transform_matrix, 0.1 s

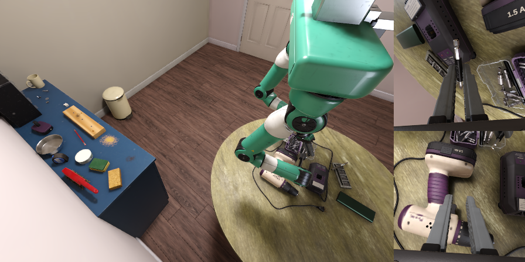R 144 -71 129, 11 60 -79, 98 -19 -1, 21. L 257 77 110, 57 -24 -79, -59 55 -59, 9. Base. Camera -174 -642 1017, -21 59 -78, 95 32 -2
right matrix: 0.154 0.982 0.113 0.144 0.776 -0.190 0.602 -0.071 0.612 -0.005 -0.791 0.129; gripper: 0.021
left matrix: -0.576 -0.588 0.568 0.257 -0.800 0.548 -0.243 0.077 -0.168 -0.595 -0.786 0.110; gripper: 0.009
base: 0.000 0.000 0.000

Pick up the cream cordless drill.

right matrix: 0.112 0.989 0.100 0.119 0.778 -0.150 0.610 -0.088 0.618 0.009 -0.786 0.115; gripper: 0.000
left matrix: -0.575 -0.589 0.568 0.257 -0.800 0.548 -0.243 0.077 -0.168 -0.595 -0.786 0.110; gripper: 0.000
